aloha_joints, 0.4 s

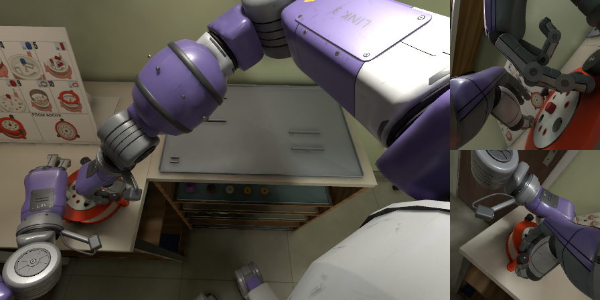R joints 106 16 -116 106 46 -34 46, 388 114 65, 1 1 -100, 36 93 2, 27, tips 15 26 124, 24 68 126, 6 68 125, -10 40 66. L joints 75 60 -108 116 -51 -65 100, 490 202 76, 73 13 -67, -66 38 -65, 30, tips 14 -25 124, 24 -70 126, 6 -69 126, -10 -40 66. Torso joints 463. Base. Head -29 60. Camera 129 -33 534, 44 -25 -86, -49 -87 0
[1.314, 1.045, -1.880, 2.027, -0.883, -1.126, 1.745, 0.31, 0.014, -0.025, 0.124, 0.024, -0.070, 0.126, 0.006, -0.069, 0.126, -0.010, -0.040, 0.066, 1.851, 0.274, -2.028, 1.855, 0.805, -0.591, 0.802, 0.28, 0.015, 0.026, 0.124, 0.024, 0.068, 0.126, 0.006, 0.068, 0.125, -0.010, 0.040, 0.066, 0.463, 0.000, 0.000, 0.000, -0.510, 1.041]

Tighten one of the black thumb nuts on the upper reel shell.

[1.309, 1.041, -1.882, 2.013, -0.885, -1.121, 1.757, 0.48, 0.019, -0.009, 0.126, 0.024, -0.070, 0.126, 0.006, -0.070, 0.126, -0.010, -0.040, 0.066, 1.855, 0.273, -2.030, 1.847, 0.820, -0.582, 0.798, 0.22, 0.015, 0.029, 0.124, 0.024, 0.063, 0.126, 0.006, 0.064, 0.125, -0.010, 0.040, 0.065, 0.463, 0.000, 0.000, 0.000, -0.511, 1.040]
